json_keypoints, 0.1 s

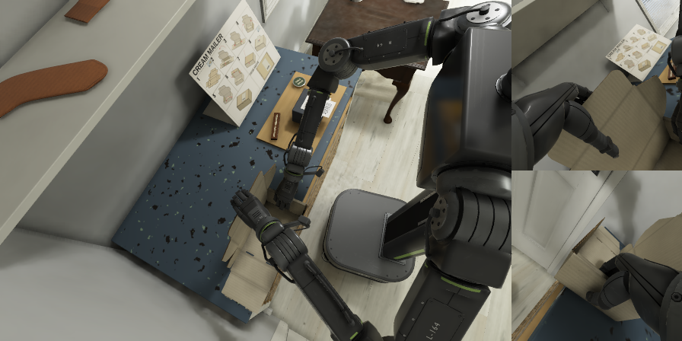R 406 130 834, 0 9 -100, 19 98 9, 18, tips 13 26 104, 17 56 106, 3 57 105, -11 58 102, -23 55 91. L 478 229 1050, 34 -22 -91, -77 49 -40, 81, tips 12 9 104, 18 -88 104, 3 -88 105, -10 -88 102, -24 -87 86. Base. Camera 312 391 1759, 25 -34 -91, -94 -31 -14
{"right": {"points": [405.9, 118.9, 953.2, 402.9, 111.1, 832.0, 410.0, 148.1, 835.4], "thumb": [12.8, 26.4, 103.7], "index": [17.1, 56.4, 105.5], "middle": [2.9, 57.2, 104.9], "ring": [-10.7, 58.2, 101.5], "little": [-23.3, 55.2, 91.5]}, "left": {"points": [437.0, 255.5, 1160.1, 438.9, 253.8, 1030.0, 516.5, 204.3, 1070.6], "thumb": [12.1, 9.1, 103.7], "index": [18.1, -88.2, 104.2], "middle": [3.3, -88.1, 105.2], "ring": [-10.4, -88.2, 102.2], "little": [-23.6, -86.8, 86.4]}, "base": [0.0, 0.0, 0.000]}

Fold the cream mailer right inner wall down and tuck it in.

{"right": {"points": [409.7, 129.4, 941.1, 404.5, 117.9, 821.2, 408.8, 140.6, 821.1], "thumb": [15.9, 51.4, 93.6], "index": [16.8, 40.6, 100.5], "middle": [3.2, 50.1, 103.1], "ring": [-10.6, 56.3, 101.5], "little": [-23.2, 53.6, 91.1]}, "left": {"points": [437.9, 256.0, 1159.6, 439.6, 254.3, 1029.6, 517.2, 204.8, 1070.2], "thumb": [12.2, 9.2, 104.0], "index": [18.2, -87.9, 104.3], "middle": [3.4, -87.7, 105.2], "ring": [-10.3, -88.3, 102.2], "little": [-24.0, -87.0, 85.9]}}
